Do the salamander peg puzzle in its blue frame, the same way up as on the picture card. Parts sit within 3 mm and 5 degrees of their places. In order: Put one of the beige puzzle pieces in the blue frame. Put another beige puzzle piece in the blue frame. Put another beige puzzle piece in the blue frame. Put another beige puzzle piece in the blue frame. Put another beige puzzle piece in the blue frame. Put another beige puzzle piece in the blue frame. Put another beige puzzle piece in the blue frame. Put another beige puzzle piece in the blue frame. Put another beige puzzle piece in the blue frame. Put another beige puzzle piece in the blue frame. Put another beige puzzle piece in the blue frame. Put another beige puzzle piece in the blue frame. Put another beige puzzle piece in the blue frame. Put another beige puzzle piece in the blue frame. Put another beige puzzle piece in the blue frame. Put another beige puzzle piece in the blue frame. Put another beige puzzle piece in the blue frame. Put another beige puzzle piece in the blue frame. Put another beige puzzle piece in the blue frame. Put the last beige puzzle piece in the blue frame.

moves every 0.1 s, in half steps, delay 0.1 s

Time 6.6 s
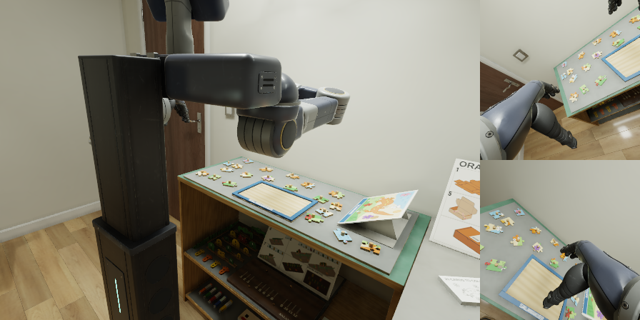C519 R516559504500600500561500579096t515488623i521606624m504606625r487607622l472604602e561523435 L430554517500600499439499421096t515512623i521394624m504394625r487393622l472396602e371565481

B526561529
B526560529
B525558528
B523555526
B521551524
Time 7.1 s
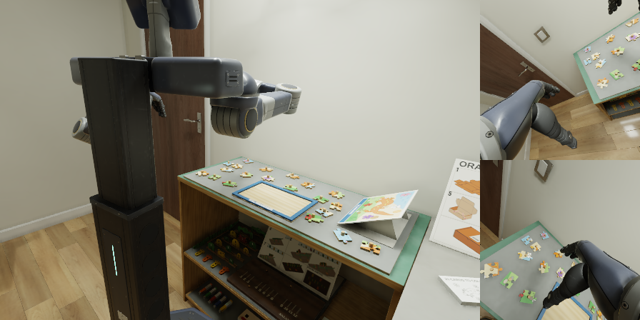C519 R482559545500600500551500586096t515488623i521606624m504606625r487607622l472604602e537523477 L394554547500600499449499414096t515512623i521394624m504394625r487393622l472396602e343565502

B520546522
B518540519
B515535517
B512529514
B510522511
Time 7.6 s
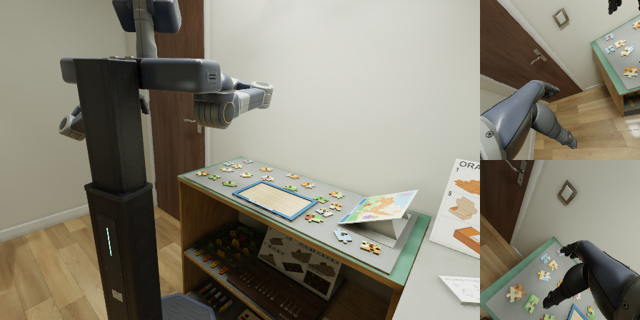C519 R458559568500600500544500590096t515488623i521606624m504606625r487607622l472604602e517523506 L370554563500600499456499410096t515512623i521394624m504394625r487393622l472396602e321564515

B507515507
B504508504
hold
hold
hold
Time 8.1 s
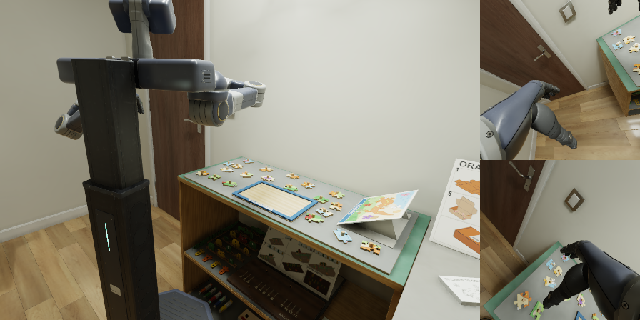C519 R451559573500600500542500591096t515488623i521606624m504606625r487607622l472604602e510523515 L364554567500600499458499409096t515512623i521394624m504394625r487393622l472396602e314564519

hold
hold
hold
hold
hold
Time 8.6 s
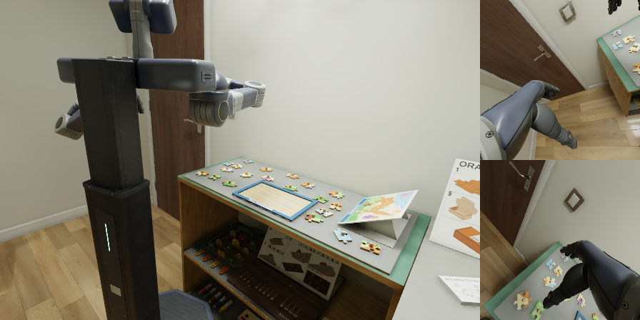C519 R451559573500600500542500591096t515488623i521606624m504606625r487607622l472604602e510523515 L364554567500600499458499409096t515512623i521394624m504394625r487393622l472396602e315565519

hold
Ri499500500m500495500r500499500
Ri497500500m500471496r500482501l500495503
Ri495500500m501446477r501452490l503467506
Ri495500500m502446460r502437461l507440489
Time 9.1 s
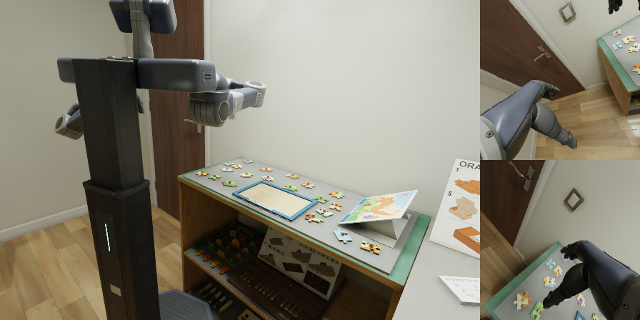C519 R452559573500600500542500591096t515488623i520606624m504598625r487603622l472604603e510523515 L364554567500600499458499409096t515512623i521394624m504394625r487393622l472396602e315565519

Rm502467455r502454449l507441460
Rm501489470r502480458l502468454
Rm500499488r501497482l501494468
Rm500499496l501501491
Rr500501495l501501496
